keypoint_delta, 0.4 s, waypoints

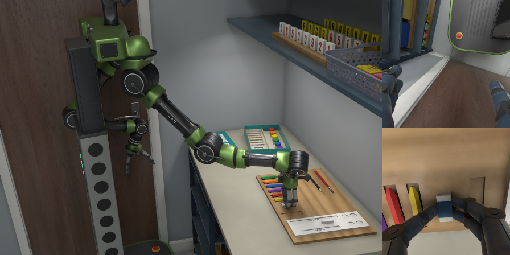R 353 974 1391, 0 100 0, 15 0 -99, 19, tips 0 -20 146, 12 16 147, -12 16 147. L -326 1089 1941, 20 98 7, -92 21 -34, 126, tips 0 75 145, 12 -74 147, -12 -74 147. Base. Camera 1857, -2 41 91, 100 4 0

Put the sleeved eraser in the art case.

R489472510522501480517499513t500513495i500494496m500492496 L500500500 B500500500
